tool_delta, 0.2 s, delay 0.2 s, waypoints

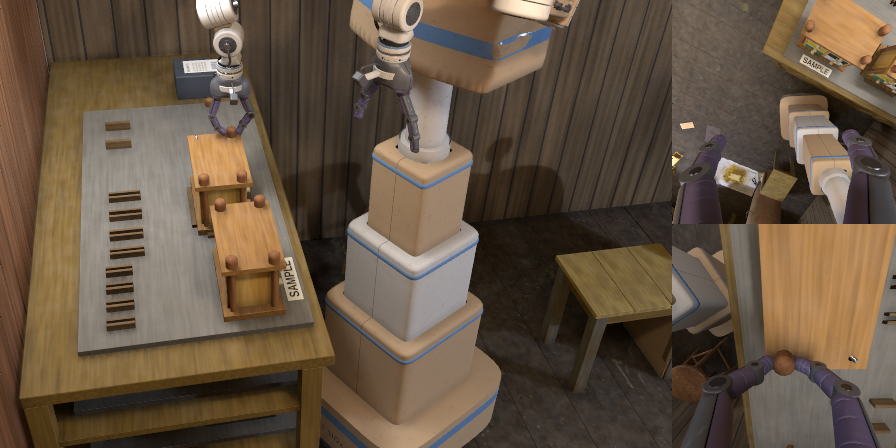R -206 1038 1707, -1 100 0, -98 -1 -18, 20, tips 0 -18 146, 0 18 147. L 129 787 1319, 0 100 0, -67 0 74, 126, tips 0 75 146, 0 -74 147. Base. Camera 1205, 3 61 79, 100 -4 0

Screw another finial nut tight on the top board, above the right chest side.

R500500500499500469507t500496500i500505500 L500500500 B500500500
